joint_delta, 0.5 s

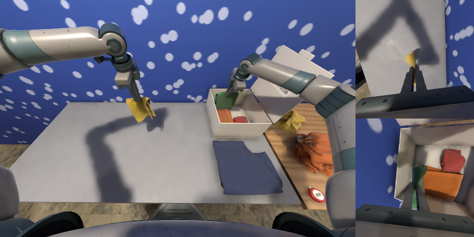R joints 83 44 -85 81 72 -72 -51, 790 -338 202, 37 0 -93, -93 0 -37, 11. L joints 106 42 -96 112 95 -87 -19, 588 197 321, 14 0 -99, 99 1 14, 7. Torso joints 750. Base. Head 0 49. Camera 135 0 692, 66 0 -75, 0 -100 0

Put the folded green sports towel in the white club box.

R458541491588479506553495 L500500500500499500499497 B500500500 E500500
